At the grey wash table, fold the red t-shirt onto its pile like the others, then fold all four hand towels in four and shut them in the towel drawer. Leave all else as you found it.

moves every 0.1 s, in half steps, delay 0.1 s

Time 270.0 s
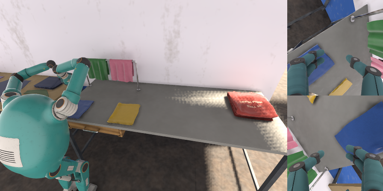C534 R345665548533589532437546437055t500463645i512535647m488535647e393593502 L313665580533589532562454563055t500537645i512465647m488465646e225631537

R539478538512478488500 L516480511512480490500
R537478536512482490500 L517478513512480490500
R535480537514482489500 L517480515514480489500
R535480540516482489500 L519480517514482489500
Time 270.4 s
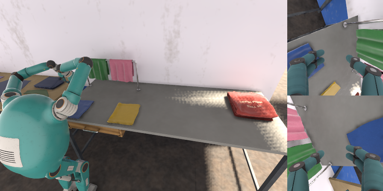C534 R354659558534581548453559434055t500463645i512535647m488535647e399592499 L317660584534581548546441567055t500537645i512465647m488465646e226629538

R535480540516482489500 L519482517514482489500
R535480540516482489500 L520480519517482491500
R534480543516484489500 L520480521519484491500
R532480543519484491500e522498488 L520480521519484491500
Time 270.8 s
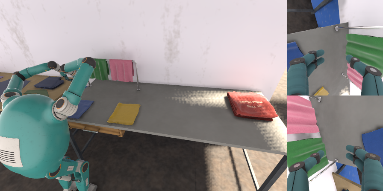C534 R362655568533572562467570436055t500463645i512535647m488535647e405592497 L322655589532572562533430564055t500537645i512465647m488465646e230629539

R532480545519484491500e524498486 L520482523519484491500
R532478545519484491500 L521480525521484490500
R530482545521486490500 L521484525521486492500
R528480546523486492500 L521480527521486492500
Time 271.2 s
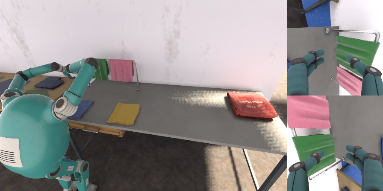C534 R369650578529559575479581445055t500463645i512535647m488535647e410593494 L326650594529559575521419555055t500537645i512465647m488465646e235630542

R528482546523488492500 L521482529521486492500
R528482544521490492500 L522482531523488494500
R526484542521490494500 L520482531521490494500
R523484539519490495500 L517484527519492495500
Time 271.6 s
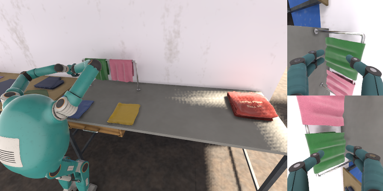C534 R374646588525545586488589457055t500463645i512535647m488535647e415596494 L331646601525545586512411543055t500537645i512465647m488465646e242631544

R518488533517492495500 L514488524517494495500
R513490528513496496500 L511492518513496496500
R510492521510498498500 L509494515510498498500
R506494513508498499500 L506494511508498499500
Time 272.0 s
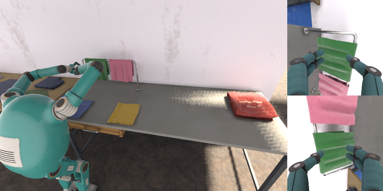C534 R377644594524536590491593465055t500463645i512535647m488535647e416599494 L333644605523537590509407535055t500537645i512465647m488465646e245633545

R505496507506498499500 L503496506
R503498504 L502500502502500500500
L500500502
hold
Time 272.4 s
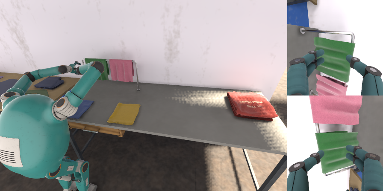C534 R377643595523534591492594467055t500463645i512535647m488535647e417600494 L334643606523534591508406533055t500537645i512465647m488465646e246633545

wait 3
R501498504 L502496502502500500500
R503492508502500500500t500501500i500499500m500499500e498494498 L505492507i500501500
R509484515506500499500e498494498 L513484514504500499500t500499500m500501500
R512476522508500497500t500501500 L518478519508500497500t500500501i500501500m500501500
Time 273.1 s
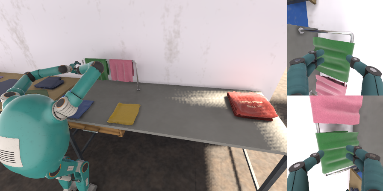C534 R378642596523533592492594468054t500464645i512535647m488535647e416599494 L334642607523533591508406532055t500537645i512465647m488465646e247633545

R515476528510500496500t500504500i500497500m500497500 L521476525510500496500t500496500i500503500m500503500
R514474532512500498500t500502500i500498500m500498500 L522474531512500498500t500498500i500502500m500502500
R514478536512500498500t500504500i500497500m500497500 L520478533512500498500t500496499i500503500m500503500e523494502
R512482536510500496500t500501500i500499500m500499500 L520484533511500496500t500499500i500501500
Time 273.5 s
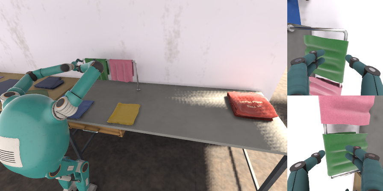C534 R381636604524524594494597476049t500466645i512533647m488533647e416600496 L340636614524525594506403524050t500534645i512467647m488467647e252632546

R510488537511500496500 L518486535511500496500t500497500i500503500m500502500
R511492539512500498500t500501500i500499500m500499500 L517494538510500498500t500500501i500501500m500501500
R511498541508500499500 L515498540508500499500t500496500i500503500m500503500
R509500541506500499500t500501500 L515500540506500499500t500499500i500501500m500501500
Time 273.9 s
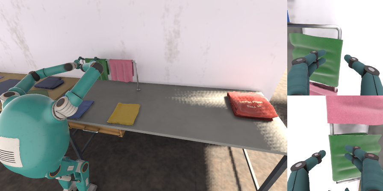C534 R384634611524517595496598483047t500468645i512532647m488532647e413604499 L343634622524518595504402517047t500532646i512469647m488468647e258634546

R507502537504500499500t500504499i500497499m500497499 L510502537506500499500m500501500e520498501
R504502532504500499500t500501500i500499500m500499500 L509502531e516490499
R504500522i500499500m500499500 L506500523e514490500
R502502514 L504502513502500500500e510496500
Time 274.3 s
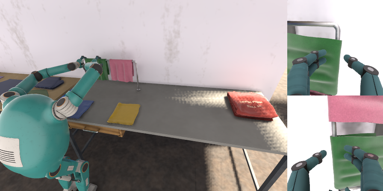C534 R385634620525514596496599486044t500469645i512531646m488530646e410607503 L346634630524515596504401514044t500531646i512470647m488470647e262632546

R501500506 L503500506e504498499
hold
hold
hold
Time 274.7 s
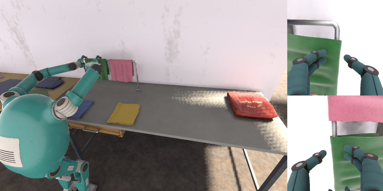C534 R385634621525514596496599486044t500469645i512530647m488530646e410608503 L346634631524514596503401513044t500531646i512470647m488470647e263632546

Rt500501500 Li500501500m500501500
R500500502t500501500i500499500m500499500 L500500502
R501502504t500500501i500499500m500500501 L501502504t500499500
R501506506t500503500i500497500m500497500 L501502508t500496499i500503499m500503499
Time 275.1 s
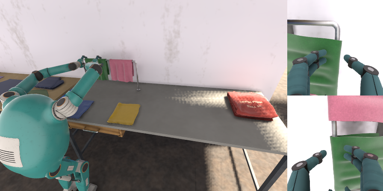C534 R385634621525514596496599486043t500470646i512530647m488530647e410608503 L346635631524514596503401513043t500531646i512471647m488470647e263632546

R501506508t500502500 L502504510t500498500i500502500m500502500
R502506510t500504499i500497500m500497499 L504504510t500497500i500503500m500503500
R504506510t500500499i500499500m500499500 L504504510t500500501i500500501m500500501
R503506508t500501500 L502502510t500499500i500501500m500501500
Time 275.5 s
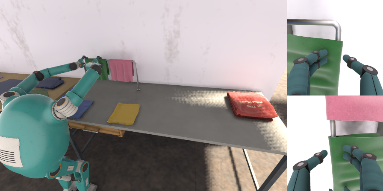C534 R386636623524514596496599486038t500472645i512527646m488527646e409609505 L347635634524514596503401513039t500528646i512473647m488472647e264633546

R504504510t500499500 L502502510
R502502510 L504502510
R502502510 L502502512
R502502510 L502502512t500501500
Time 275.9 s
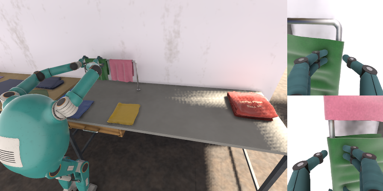C534 R386636625525514596496599486038t500472645i512527646m488528647e408611506 L347636636524514596503401513037t500528645i512473646m488473646e266633546

R502502510 L504502510
R504502510 L504502510
R504502510 L502500512
R502502510 L502502512
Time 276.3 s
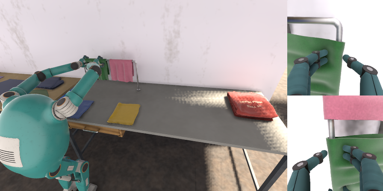C534 R387637627524514596496599486038t500472645i512527646m488528647e406612507 L348636638524514596503401513038t500529645i512473646m488473646e268634546

R502500510 L502502510
R501500508 L501502508
R503500506
L502500502
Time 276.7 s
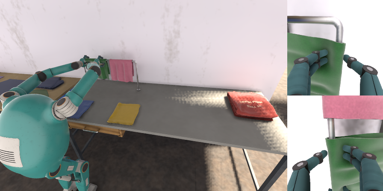C534 R387637629525514596496599486038t500472645i512527646m488528647e405613507 L348636640524514596503401513038t500528645i512473646m488473646e269634546

hold
hold
hold
hold
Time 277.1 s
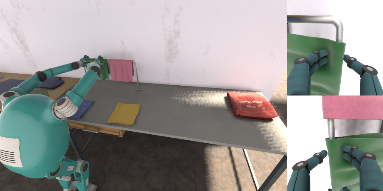C534 R387637629524514596496599486038t500472645i512527646m488528647e405613507 L349636640524514596503401513038t500528645i512473646m488473646e270634546

hold
hold
hold
hold
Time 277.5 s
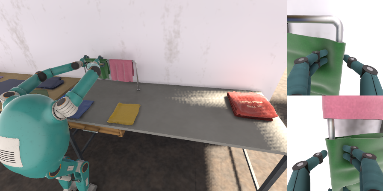C534 R387637629524514596496599486038t500472645i512527646m488528647e405613507 L349636640524514596503401513038t500528645i512473646m488473646e270634546

hold
hold
hold
hold
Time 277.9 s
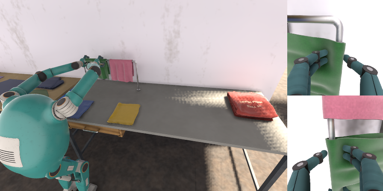C534 R387637629525514596496599486038t500472645i512527646m488528647e405613507 L349636640524514596503401513038t500528645i512473646m488473646e270634546

hold
hold
hold
L500500498
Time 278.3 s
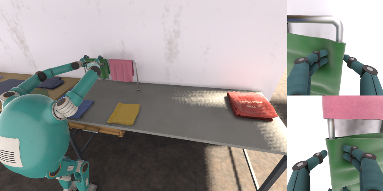C534 R387637629525514596496599486038t500472645i512527646m488528647e405613507 L349636640524514596503401513038t500528645i512473646m488473646e270634546

R497500496 L497500494
R496500490 L496498490
R498500490 L496498490
R498500490 L498500490e490492500
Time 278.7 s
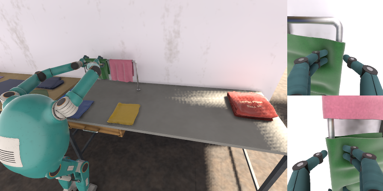C534 R387637627524514596496599486038t500472645i512527646m488528647e406612507 L348636638524514596503401513038t500528645i512473646m488473646e268634546

R496502490e504494497 L498502490
R497502492e502494498 L498502490
R499502496e502496498
R502506500 L500506502
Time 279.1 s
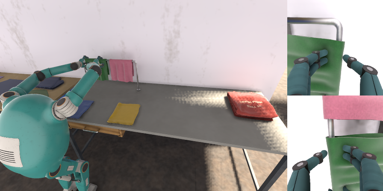C534 R386637626524514596496599486038t500472645i512527646m488528647e407611506 L347636636524514596503401513038t500528645i512473646m488473646e266633546

R503504506 L501506506
R501504508 L503504508
R501502508 L504502510
R502502510 L502500510t500499500
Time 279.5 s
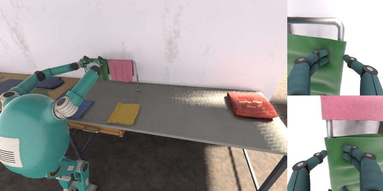C534 R387638627524514596496599486038t500472645i512527646m488528647e406612507 L348637638524514596503401513039t500529645i512473646m488473646e268633546

R502502510 L502502510
R502502510 L502502510
R503500508 L502502510t500498500
R503500506
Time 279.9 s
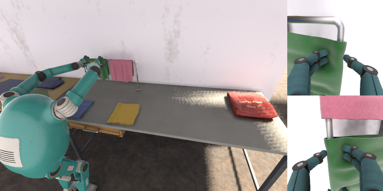C534 R387638629525514596496599486039t500471645i512527646m488528647e405613508 L348637640524514596503401513039t500529646i512473646m488473646e269633546

R501500504t500501501
hold
Lt500497500
hold
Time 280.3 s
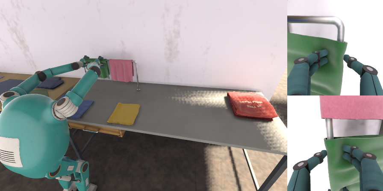C534 R387638629525514596496599486038t500472646i512527646m488528647e405613508 L348637640524514596503401513039t500529646i512473646m488473646e269633546

hold
L500502502
Rt500501499
Lt500497499
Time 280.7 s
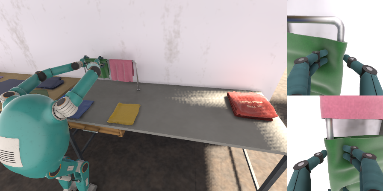C534 R387638629525514596496599486038t500472646i512527646m488528647e405613508 L348637640524514596503401513038t500529646i512473646m488473646e269633546

R500502502
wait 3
Lt500497499
hold
hold
R500500502t500505500i500495500m500495500 L500500502t500499500i500505500m500504500
R500498502
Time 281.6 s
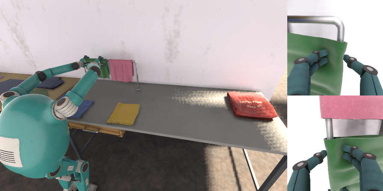C534 R387638629525514596496599486036t500473646i512525646m488526647e405613508 L348637640524514596503401513037t500529645i512475646m488475646e270633546

Rm500495500 L500498500t500500501m500504500
R500498502t500505500i500495500m500495500 L500496500i500505500m500504500
R500496502t500506500i500495500m500495500 L500494502i500505500m500504500
R500496502i500495500m500495500 L500494502t500500499i500505500m500504500
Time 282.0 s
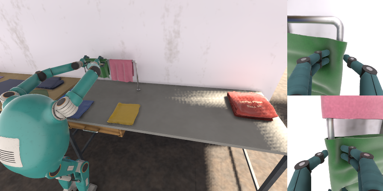C534 R387637630525514596496599486028t500476646i512520647m488521647e405613508 L348636640524514596504401513032t500529646i512480647m488479646e270633546

R500496502t500506499i500495500m500495500 Li500505500m500504500
Rt500507499i500495500m500495500 L500496500i500505500m500504500
R500496500i500495500m500495500 L500494502i500505500m500504500
R500496500t500501500i500494500m500494500 L500494502i500505500m500505500
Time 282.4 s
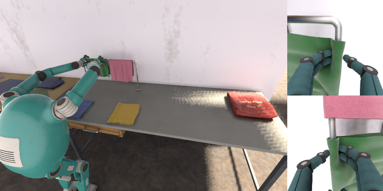C534 R387636630525514596496599486020t500479646i512517647m488517647e404612508 L348635640524514596503401513028t500529645i512485647m488483646e270633546

R500496500m500493499 Li500505500m500505500
Rt500501499i500492499m500492499 L500494500i500506499m500505500
R500494502t500505498i500496498m500496498 Li500507499m500505500
R500492502502500500500t500509497i500493497m500493497 L500494500i500503499m500506499
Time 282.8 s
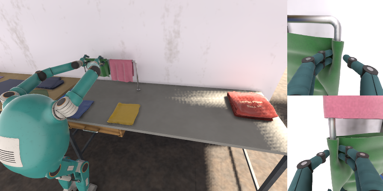C534 R387636630524515596496599486020t500478646i512516648m488515648e405612508 L349635640524514596503401514027t500529645i512485648m488485648e270632546

Rt500512496i500490496m500490496 Lm500507499
Rt500512496 Li500505498m500504498
Lt500496499i500508497m500507497
Lt500497500i500504498m500504498
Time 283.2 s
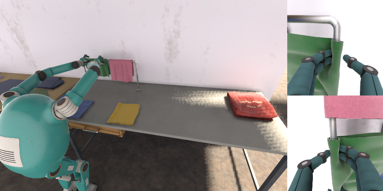C534 R387636630524514596496599486019t500481645i512517648m488516647e405612508 L349635641524514596503401514025t500527645i512485648m488485648e270632546

Lt500496501m500504499
Lt500497501m500503499
Lt500496501i500503499
Lt500495500
Lt500494500
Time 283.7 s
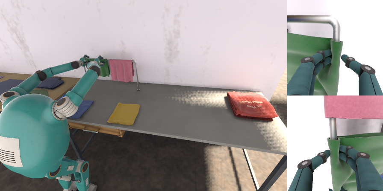C534 R387636630524514596496599486019t500481645i512517648m488517647e405612508 L349635641524514596503401513022t500522646i512483648m488483648e270632546

Lt500494500
Lt500494500
Lt500494500
Lt500493499
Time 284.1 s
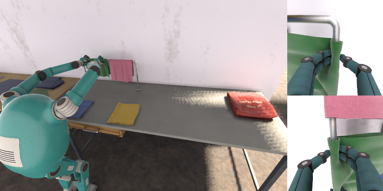C534 R387636630524514596496599486019t500481645i512517648m488517647e405612508 L349634641524514596504401513016t500517646i512483648m488484648e270632546

Lt500496498i500506498m500506498
L500500498t500492497i500509497m500510497
L499498496t500488495i500512496m500513496
R500496500 Lt500487495i500513496
R500498500
L499498496
Lm500512495
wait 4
R500498498t500512496i500487496m500487496 L499498494t500486494i500513495m500513495
Rt500514495i500486495m500486495 L498498490t500485494i500514495m500514495
R499498496 Lt500484493
L498496490
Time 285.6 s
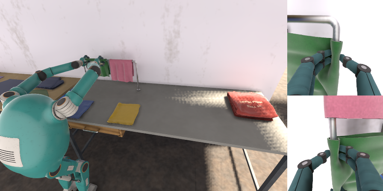C534 R387636630524514596496599486018t500481646i512516648m488516647e405612507 L349635640524514596504401513016t500517646i512484648m488484648e270632546

R499498494 L498496488
L496496487i500514494m500515494
hold
R497496492 L498496486
